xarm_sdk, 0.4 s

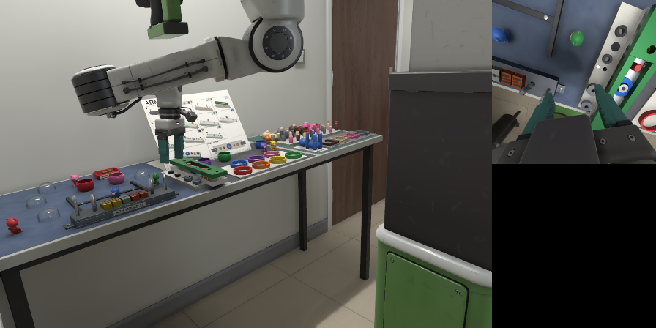R 732 107 906, -1 9 -100, 57 -82 -8, 68. Base. Camera -297 473 1171, 82 -51 -27, -54 -84 -7
arm.set_servo_cartesian([731.6, 106.8, 906.1, -175.6, -2.4, 34.9])
arm.set_gripper_position(617)
base.move(0.0, 0.0, 0.0)

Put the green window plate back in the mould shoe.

arm.set_servo_cartesian([762.3, 20.0, 902.1, -179.9, -0.1, 8.6])
base.move(0.0, 0.2, 0.0)
